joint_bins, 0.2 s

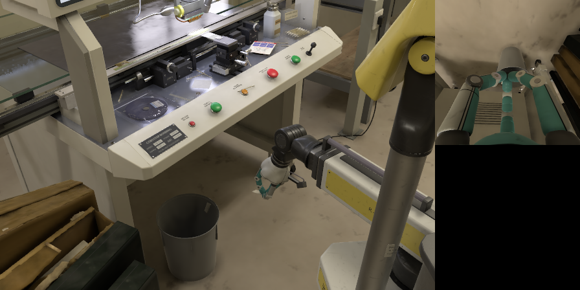R joints -30 7 6 6 -74 -84, 484 285 499, 18 23 -96, -40 90 14, 2, tips 0 -11 145, 8 5 145, -7 3 144. Torso joints 254. Camera -555 480 1432, 82 -4 -58, -6 -100 -3

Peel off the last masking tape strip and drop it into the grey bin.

128 128 128 128 128 128 0 128 128 128 128 128 128 128 128 128 112
